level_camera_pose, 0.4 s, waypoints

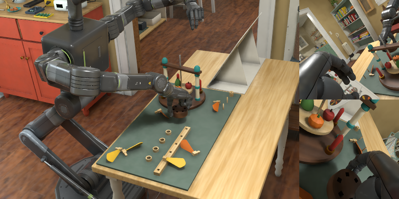R 56 885 1368, 6 100 4, 83 -8 55, 66, tips 15 4 125, 24 84 125, 6 85 125, -10 41 57, -22 41 52. L 166 696 1839, 1 85 -52, -19 51 84, 21, tips 15 -29 125, 24 -64 125, 6 -65 125, -10 -40 66, -21 -39 60. Base. Camera 955, -4 52 86, 100 8 0
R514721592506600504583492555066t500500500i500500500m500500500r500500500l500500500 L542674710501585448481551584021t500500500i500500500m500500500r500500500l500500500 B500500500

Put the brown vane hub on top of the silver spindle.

R514701597506600504583492555051t501519499i499492500m500491499r499502499 L542674710501585448481551584022
